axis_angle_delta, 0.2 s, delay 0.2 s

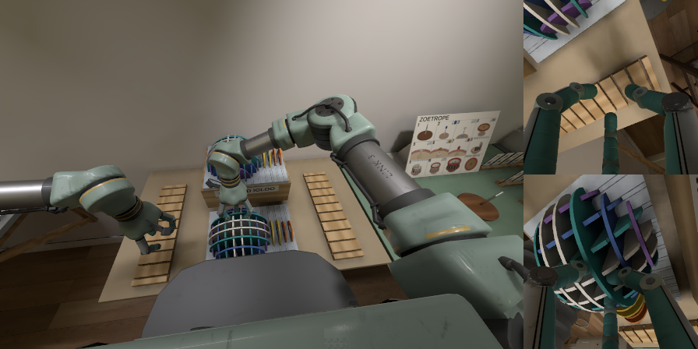R 419 46 116, -19 -1 -98, 51 -85 -9, 26, tips 0 -30 147, 2 1 141, -27 15 146. L 340 272 172, 0 -1 -100, -100 0 0, 40, tips 0 28 147, 24 -14 147, -24 -14 147. Base. Camera 104 -6 683, 65 -8 -75, -11 -99 0

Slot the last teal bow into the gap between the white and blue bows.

right position: 0.0 -0.1 -0.1; gripper: 2.9; thumb: 0.0 0.1 0.0; index: 0.6 0.3 0.3; middle: 0.1 0.1 0.0
left position: 0.0 0.0 0.0; thumb: 0.0 0.0 0.0; index: 0.0 0.0 0.0; middle: 0.0 0.0 0.1
base: 0.0 0.0 0.0
